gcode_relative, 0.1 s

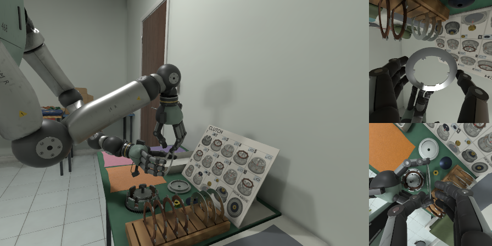R 552 -79 253, 12 13 -98, 71 -70 0, 18, tips 0 -19 145, 23 17 147, 0 17 147, -23 16 147. L 554 -60 179, 71 -70 -12, 70 71 -3, 102, tips 0 63 146, 23 -52 147, 0 -57 146, -23 -53 147. Base. Camera 296 -658 458, 46 86 -19, 89 -46 7

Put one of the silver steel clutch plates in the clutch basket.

T1 G91 G1 X0.5 Y-4.9 Z-1.0 A0.0 B0.0 C1.5 S12.4
T1 M100 (thumb) 0.0 1.0 -1.0
T1 M100 (index) 0.0 1.0 -1.0
T1 M100 (middle) 0.0 0.0 -1.0
T1 M100 (ring) 0.0 -1.0 -1.0
T2 G91 G1 X-1.4 Y1.8 Z-0.3 A1.4 B1.5 C-0.5 S87.4
